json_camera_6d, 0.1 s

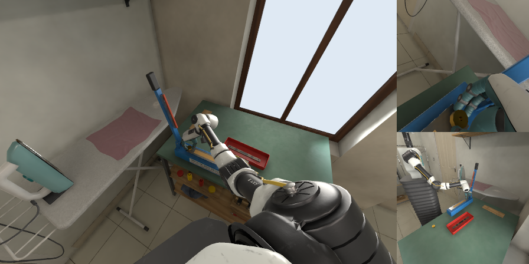R -51 89 876, 1 69 72, -100 -6 7, 19, tips 14 30 124, 25 63 125, 5 64 125, -9 40 60, -21 40 54. Base. Head -33 46. Camera 793, 0 -69 -73
{"arm": {"position": [-0.051, 0.089, 0.876], "rotation": [-0.088, 0.718, -0.690, -0.996, -0.058, 0.066], "gripper": 0.019, "thumb": [0.014, 0.030, 0.124], "index": [0.025, 0.063, 0.125], "middle": [0.005, 0.064, 0.125], "ring": [-0.009, 0.040, 0.060], "little": [-0.021, 0.040, 0.054]}, "base": [0.000, 0.000, 0.000], "head": [-0.569, 0.808]}

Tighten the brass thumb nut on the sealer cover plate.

{"arm": {"position": [-0.051, 0.089, 0.874], "rotation": [-0.485, 0.635, -0.601, -0.874, -0.348, 0.338], "gripper": 0.004, "thumb": [0.017, 0.045, 0.120], "index": [0.023, 0.056, 0.122], "middle": [0.006, 0.057, 0.122], "ring": [-0.009, 0.041, 0.057], "little": [-0.021, 0.040, 0.053]}, "base": [0.000, 0.000, 0.000], "head": [-0.569, 0.807]}
